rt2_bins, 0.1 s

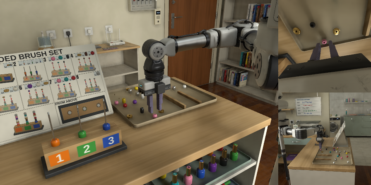R 602 115 46, 1 -2 -100, 1 -100 2, 27. Base. Camera -18 516 426, 81 -44 -39, -49 -87 -3

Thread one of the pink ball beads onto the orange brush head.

0 128 129 122 128 128 128 192 128 128 128
